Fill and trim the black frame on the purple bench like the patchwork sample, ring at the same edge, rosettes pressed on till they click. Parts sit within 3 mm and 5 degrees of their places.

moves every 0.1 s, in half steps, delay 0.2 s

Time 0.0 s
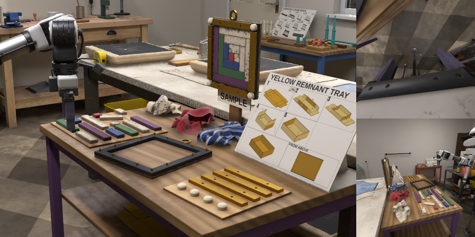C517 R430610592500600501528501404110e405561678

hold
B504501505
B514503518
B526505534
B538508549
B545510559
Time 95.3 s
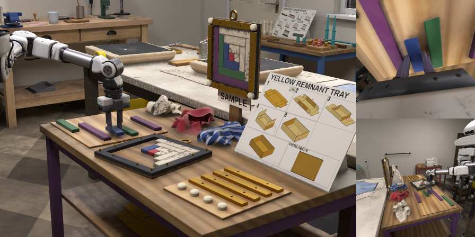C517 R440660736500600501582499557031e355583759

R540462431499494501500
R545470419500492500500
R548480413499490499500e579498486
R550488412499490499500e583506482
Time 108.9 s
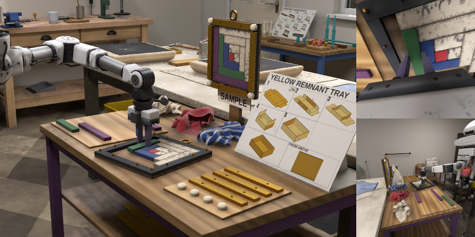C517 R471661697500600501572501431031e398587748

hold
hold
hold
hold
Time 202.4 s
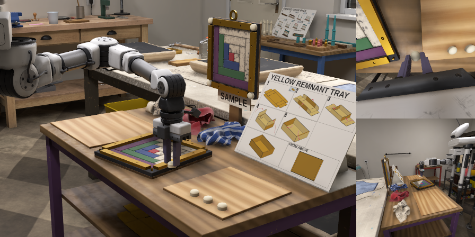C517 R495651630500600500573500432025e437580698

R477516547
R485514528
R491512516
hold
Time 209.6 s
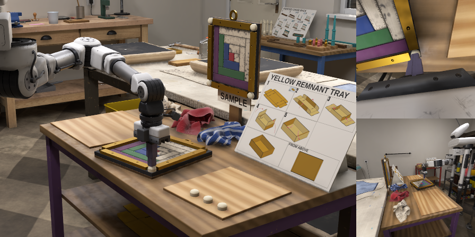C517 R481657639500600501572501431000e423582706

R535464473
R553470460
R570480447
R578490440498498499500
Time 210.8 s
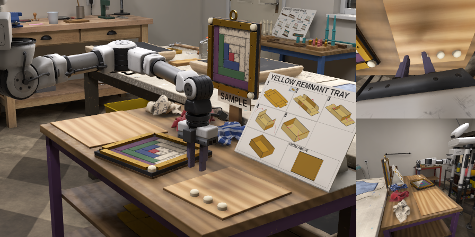C517 R515650612499600500573501432032e457581680

R505506496
R501502498
hold
hold
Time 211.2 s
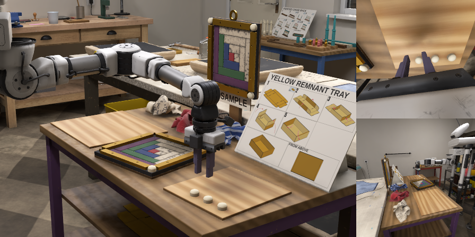C517 R519652610500600500573500432032e460583676

hold
R500500500500498500500
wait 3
R496502495
R491504491
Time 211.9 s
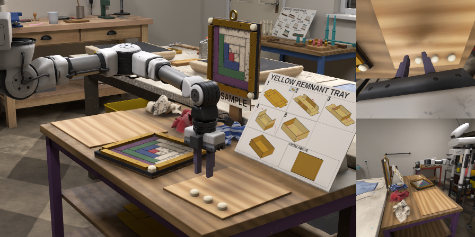C517 R519652610500600500574500432032e460583676

R484508483
R479514475
R475524471
R477532472503500499500
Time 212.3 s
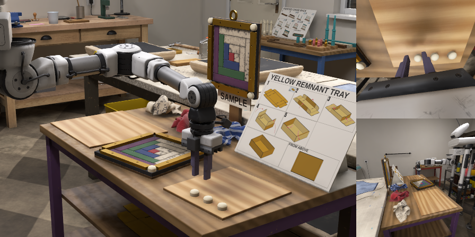C517 R517654607500600500574500432032e460583676

R486534483
R494530494
R498522499
R500512500
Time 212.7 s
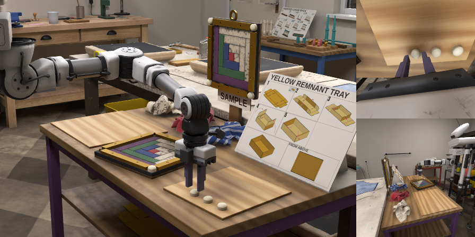C517 R513660602500600502574501432032e462586674

R500506500
hold
hold
R500500500500500500468
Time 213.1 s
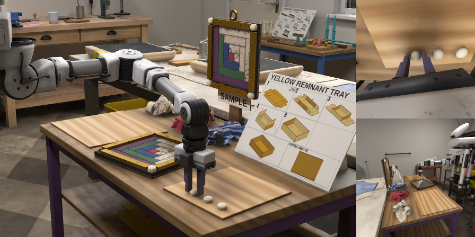C517 R513663602500600502574501432032e462587674

hold
hold
hold
hold
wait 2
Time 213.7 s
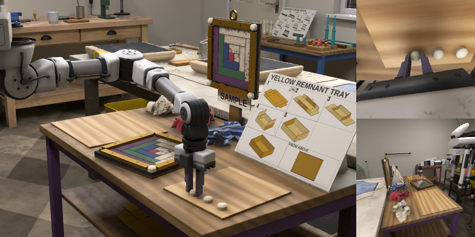C517 R513663602500600502574501432025e462587674

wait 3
R502492501
R502482501
R502470505
R501460514
R507456538
R513458561
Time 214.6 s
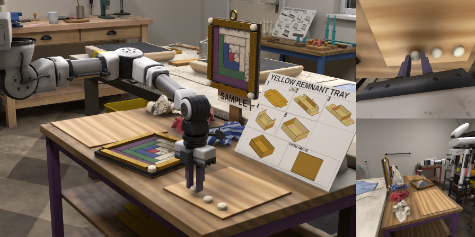C517 R513659603500600502574501432025e461585674

R518466580e467488541
R521474593e463496544
R519480599
R521486600500502500500
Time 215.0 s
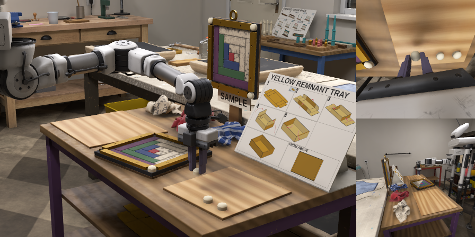C517 R515650615500600501574501432025e456581681

R521492600
R520496602
R520498602500500500500
R521500600
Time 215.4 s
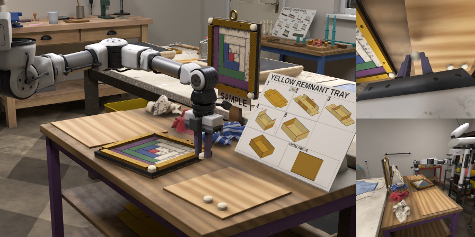C517 R520647636500600501573501432025e448580690

R521504600
R520508602500500500500
R521512600
R519514599
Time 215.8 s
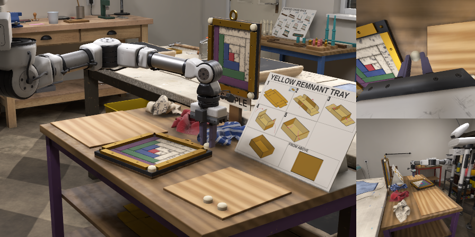C517 R524647656500600501573500432025e442581695

R518518589500502500500
R516520579
R513520564
R508518548
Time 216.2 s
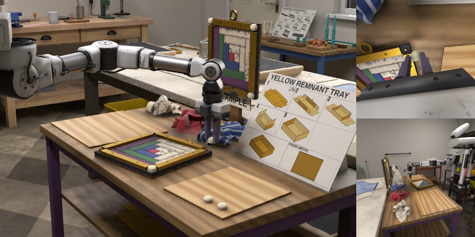C517 R529650680500600500572500431025e440584696

R506516531
R505512516
R502506505
R499502502
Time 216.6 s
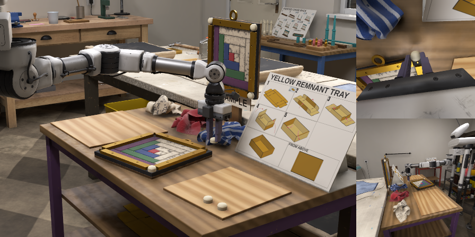C517 R531654691500600500572500431025e441587695

hold
hold
hold
hold
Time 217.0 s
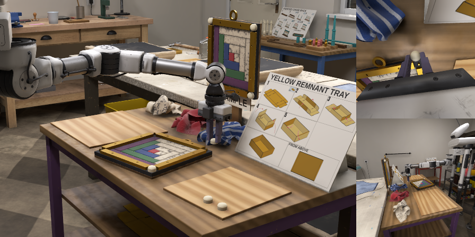C517 R531655692500600500572500431025e441587695

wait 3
R497500496
R495500493
R491500488
R487500486
R486502483
R486502483
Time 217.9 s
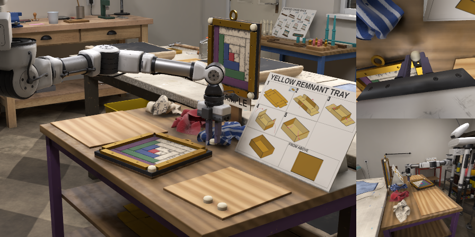C517 R530655690500600500572500431025e440587696

R487502486
R489502487
R489502487502498501500
R490504490
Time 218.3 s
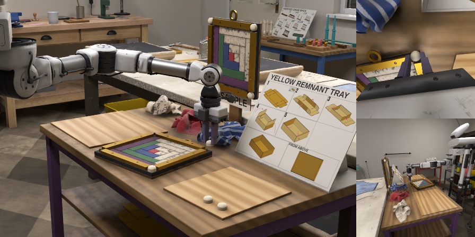C517 R527655687500600500572500431025e438587698

R495506493500500500500
R497508496
R498508499
R500506500
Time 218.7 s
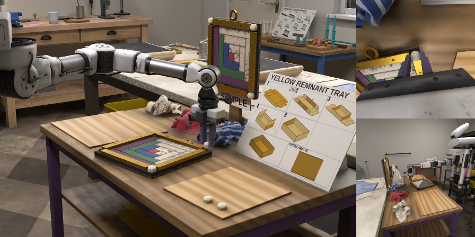C517 R525656685500600501573501431025e437587699

R500506500
R500506500
R500508500
R500510500
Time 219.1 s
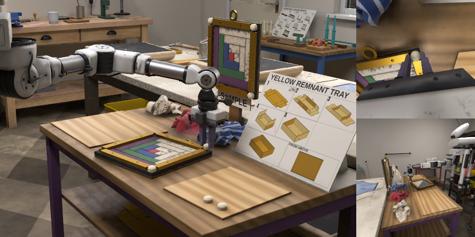C517 R525657685500600501573501431025e437587699

hold
hold
hold
R500500500501500498510
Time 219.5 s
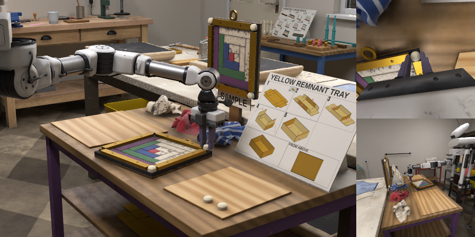C517 R525658685500600501573501431025e437588699

R500502500500500500508
hold
hold
hold
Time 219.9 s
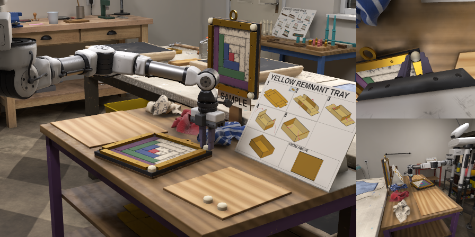C517 R525658685500600501573501431026e436588699

hold
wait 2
R500494500
R500486500500500500481
R502484501
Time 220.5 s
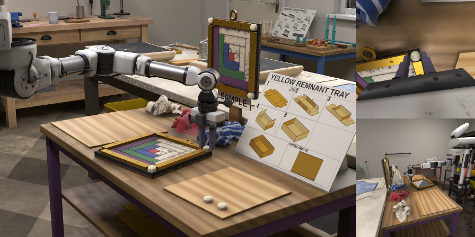C517 R525658685500600501573501431033e437588699

R500488500
R500494500
hold
hold
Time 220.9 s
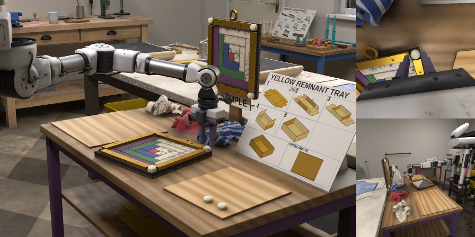C517 R525656685500600501573501431033e437586699

hold
R500500500500500500474
hold
hold
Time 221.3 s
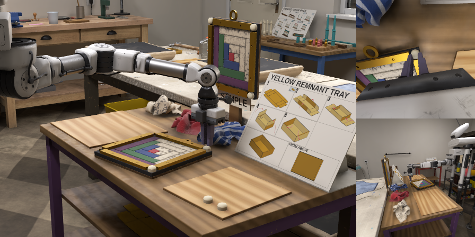C517 R525655685500600501573501431007e437586699

hold
R500502500
R500506500
R500510500
R500512500
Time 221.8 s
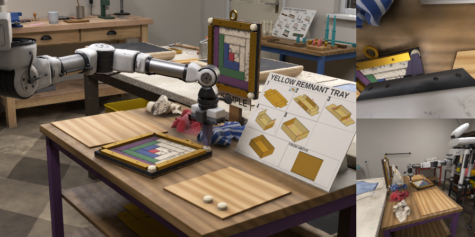C517 R525655685500600501573501431000e437586699

R500514500
R500520500
R500526500
R500532500
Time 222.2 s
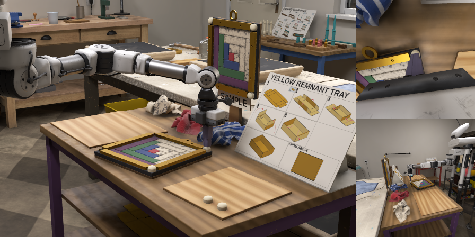C517 R525657685500600501573500431000e437587699

R500538500
R500546500
R500552500
hold
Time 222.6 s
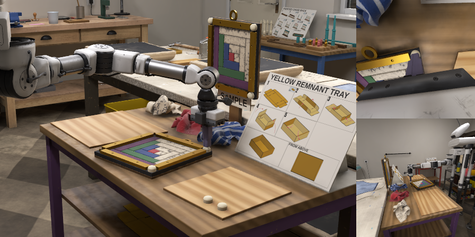C517 R525657685501600501573500431000e437587699

hold
R500544500
R500536500
R500528500
R500518500
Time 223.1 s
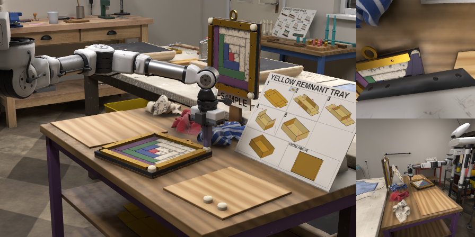C517 R525657685501600501573500431000e437588699

R500510500
R500502500500500500500
R500494500
R501484498
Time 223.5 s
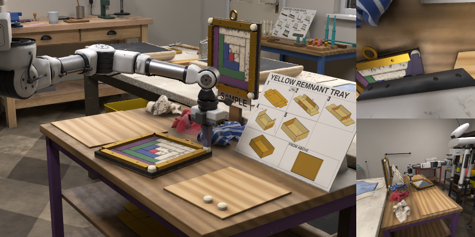C517 R525657685500600501573501431000e437587699

R501470489
R502462476500500500532
R503462452
R502468428
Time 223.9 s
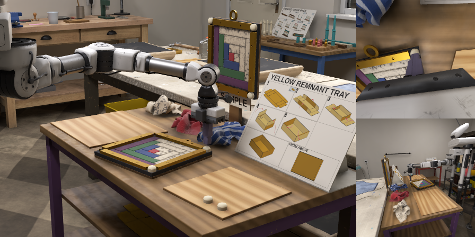C517 R525653684500600501573501431000e436585699

R504476409500498500500
R505482398
R504488395500498500500
R502492394
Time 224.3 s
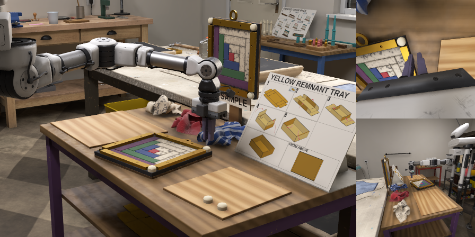C517 R525647672500600501573501431010e440581696

R503496393497498501500
R505500394497496501500
R505504394
R503508393500498500500
